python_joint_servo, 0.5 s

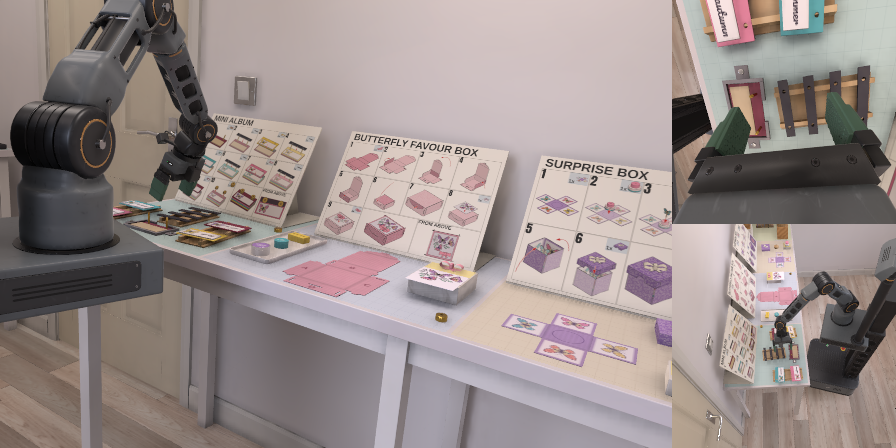R joints -36 35 104 38 42 75, 401 341 84, -16 38 -91, 92 39 0, 94. Torso joints 534. Camera -195 -920 356, 66 71 -23, 74 -66 9
arm.servo_j([-0.627, 0.610, 1.811, 0.655, 0.729, 1.303])
arm.gripper.move(0.094)
torso.move(0.534)

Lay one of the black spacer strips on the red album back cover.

arm.servo_j([-0.633, 0.644, 1.821, 0.677, 0.682, 1.275])
arm.gripper.move(0.038)
